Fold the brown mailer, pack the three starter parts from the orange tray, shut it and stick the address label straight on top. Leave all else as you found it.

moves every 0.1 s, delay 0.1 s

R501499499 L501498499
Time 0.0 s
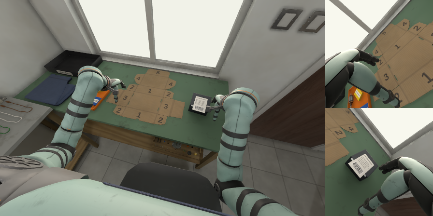C555 R558615326500600500520500598081t513490603i518589604m503590605e555621250 L444616353500600500480500402080t513510603i518411604m503410605e408610276 E512552

B500504500
B501513498
R498498499 B502526497
B502538496
B503548495
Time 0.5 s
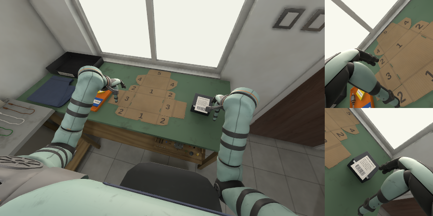C555 R557615327499600500520500598081t513490603i518589604m503590605e552620251 L442616353500600500480500402080t513510603i518411604m503410605e405610276 E512552

B503556493
B503560493
B504561493
B504559493
L502498499 B503554494
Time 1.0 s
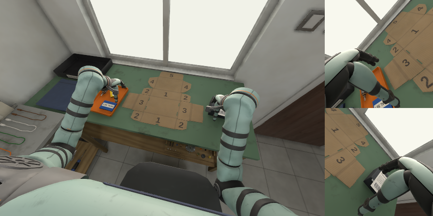C555 R558614326500600500520500598081t513490603i518589604m503590605e556620250 L444616353500600500480500402080t513510603i518411604m503410605e408610276 E512552

B502547495
B502537496
B502525497
B501512499
hold
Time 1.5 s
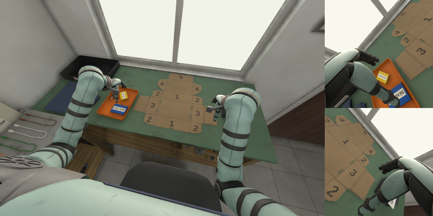C555 R560614326501600500520500598081t513490603i518589604m503590605e558621249 L445616353501600500480500402080t513510603i518411604m503410605e411610275 E512552

hold
hold
hold
hold
hold
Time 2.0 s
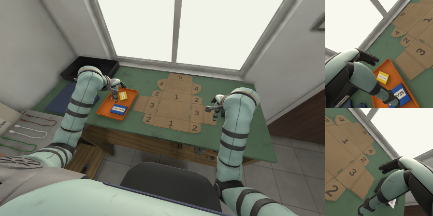C555 R558615326500600500520500598081t513490603i518589604m503590605e555621250 L443616353500600500480500402080t513510603i518411604m503410605e407610276 E512552

hold
hold
hold
E490494
E470483
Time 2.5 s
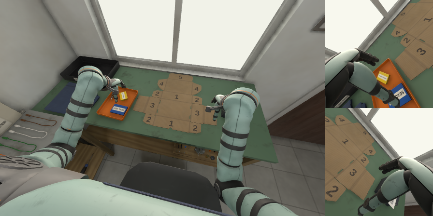C555 R558615326500600500520500598081t513490603i518589604m503590605e555621250 L443616353500600500481500402080t513510603i518411604m503410605e407610276 E512552

E453474
E453474
hold
hold
hold
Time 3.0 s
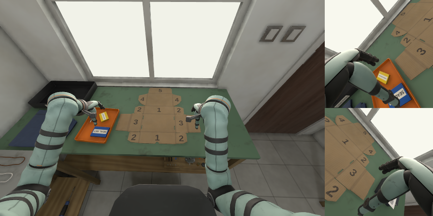C549 R538617334500600500500500600081t513490603i518589604m503590605e550623259 L421618338500600500500500400080t513510603i518411604m503410605e400612255 E501545

hold
hold
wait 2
R501500499 L501499499
R501504499e511506503 L501504499e492500500
R501511499e518513506 L501511499e485503500
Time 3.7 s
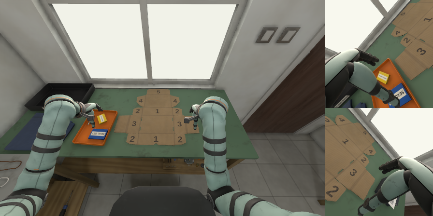C549 R537617334500600500499500600081t513490603i518589604m503590605e552623260 L420619337500600500501500400080t513510603i518411604m503410605e399612254 E500545

R501517500e518520508 L500517499e484508501
R501522500e519522508 L500521500e485511500
R501526500499500500500e523523506 L501525500500500500500e486512499
R501522499e518521506 L501523499e488512500
R501519498e512521506 L501519498e489513501
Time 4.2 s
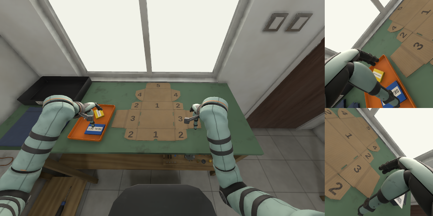C551 R537618329501600499499501600081t513490603i518589604m503590605e563623258 L420620332500600499501499400080t513510603i518411604m503410605e391606248 E500545

R501518498e509522506 L501518498e490513503
R500518499e508522507 L501518499e490513503
R500518500e509521507 L500518499499500499500e490512504
R501519500e509521507 L500518499e490512503
R501519499e511521507 L501518499e490511503
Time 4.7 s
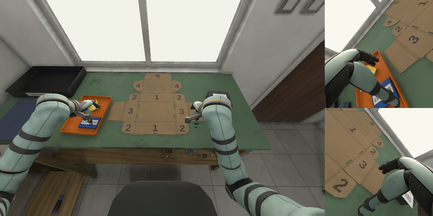C554 R537617324501600499499501600081t513490603i518589604m503590605e567620255 L420618326500600498501498400080t513510603i518411604m503410605e386599243 E500545

R501518498e509521508 L501517499e489511503
R501518499e510521509 L501517499e489510504
R501517499e511520510 L501517499e488508504
R501516499e509520511 L500516499501500500500e487504504
R501512499e498523510 L501512499e485501505
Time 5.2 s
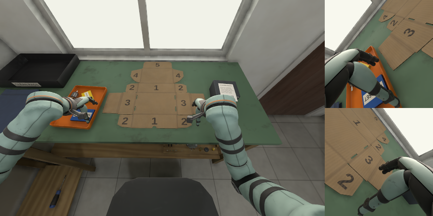C557 R537614316501600499499501600081t513490603i518589604m503590605e573618252 L420615319501600499501499400080t513510603i518411604m503410605e380591237 E500545

R501506499501500500500e489521507 L501506499e486495506
R500500499e492510504 L500499499e490490504
L500496498501500500500e496492502
R501498498 L501498498
hold
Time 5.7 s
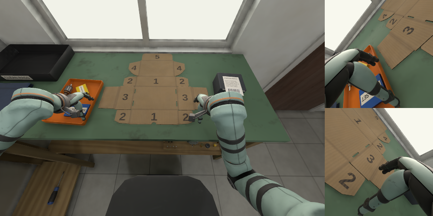C559 R538609312501600500499500600081t513490603i518589604m503590605e570619251 L420610315501600500501500400080t513510603i518411604m503410605e374581234 E500545

hold
R503503518501495501500t500503501i500497501m500497500 L506501513498500500500
R506505537502490501500t500509501i500491501m500491500 L511502526496500501500
R509505545502489501500t500512501i500489501m500488500 L513502531496500501500
R509505544502489501500t500512500i500488500m500488500 L513502531497500500500
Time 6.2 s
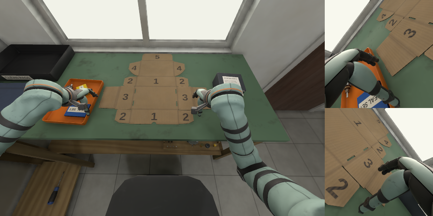C559 R539611325500600501488499599072t513497605i518581606m503582605e581613259 L423611324500600495501495400080t513510603i518411604m503410605e377582246 E500545

R508504543503488501500t500511500i500490500m500488500 L513502530497500500500
R508503543503488501500t500511500i500489500m500488500 L512502529497501500500
R508503543503488501500t500514500i500489500m500488500 L512501529497501500500
R508504543503488502500t500512500i500489500m500488500 L512501530497500500500
R508505544503489502500t500511500i500488500m500488500 L513502530497500500500
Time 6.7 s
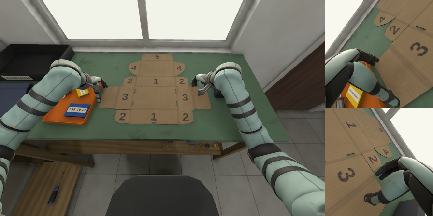C559 R543614350498600504466496594037t513515605i518565606m503564605e587603270 L430613341500599488500488401080t513510603i518411604m503410605e388584264 E500545

R508504544503489501500t500510500i500488500m500488500 L513502529497500500500
R507504543503489501500t500509500i500494500m500495500 L512502529497500500500
R507503540503489501500t500504500i500495500m500495500 L511502528497500500500
R505501524t500504500 L507500516
R502499507502498500500t500505498i500494498m500496499 L502499504
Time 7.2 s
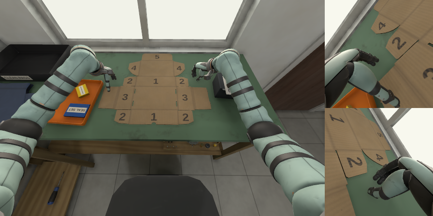C559 R545616370495600506450492586017t513525605i518554606m503554606e584594280 L435615355500598482500482402080t513510603i518411604m503410605e398582276 E500545

Rt500502500i500499500m500499500
hold
hold
hold
L500498499
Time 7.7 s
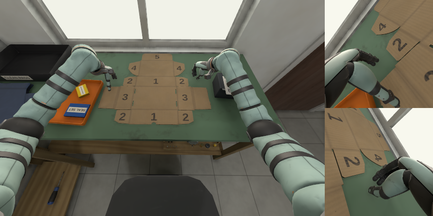C559 R546617371495600507449491586013t513527605i518552606m503552605e583594281 L435615356500598482500482402080t513510603i518411604m503410605e399582277 E500545

hold
hold
hold
hold
R498505497 L503505497
R496511494 L505511494
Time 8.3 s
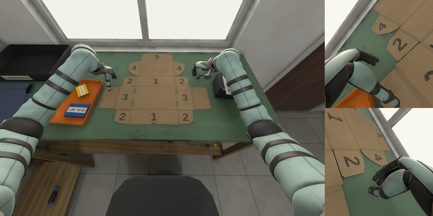C559 R545618370495600507449491586013t513527605i518553606m503552605e583594281 L436616355500598482500482402080t513510603i518411604m503410605e399583276 E500545

R496513493 L506513493e506511496
R496512494 L506512494
R497507496 L505506496
hold
hold
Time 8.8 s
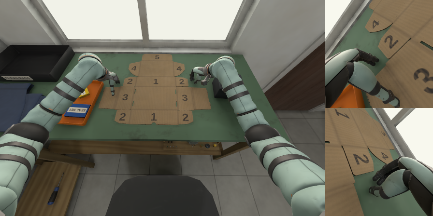C559 R544623369495600508449491586012t511528604i518553606m503552605e582597279 L438621354500599483500483401080t513510603i518411604m503410605e401587275 E500545

Rt502498500
R498501498 L501500498
R492500493 L507500493
R487499487 L513499487499500500500
R491499480501496500500t503498501 L513499479498500500500m501502501
R497499474502493501500t502498501 L509498472497499500500
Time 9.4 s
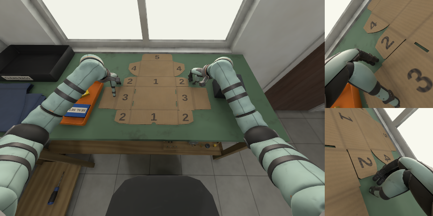C559 R541623366495600507449491586012t512527604i518553606m503552605e582598277 L441621351500599483501483401080t513510603i518411604m503409605e401588274 E500545

R502499475502492501500t502497501e509511483 L506498472497499500500m501503501
R504499477502491502500 L505498474497499500500m501504501
R505499478502491502500 L505499474497499500500
R506499477501491502500 L505499473496499500500
R506499475501491502500t500496501 L505498472496498500500
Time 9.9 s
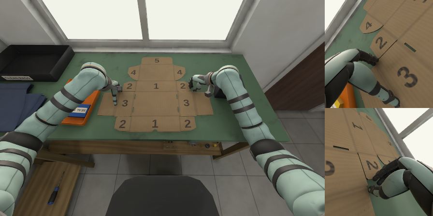C559 R541623352491599511436486575012t514527604i518552606m503552605e590604267 L445620336500598479503479402080t513510603i518410604m504410605e395589268 E500545

R506499475502491502500 L506499470497498499500i500501500
R506499474502491502500t499497501 L506499469497499499500
R506499474501491502500 L506498470496499500500
R506500474501490502500 L506498470496498500500m499502500
R506500474501490502500t499497500e510503483 L506499470497498500500e495500494
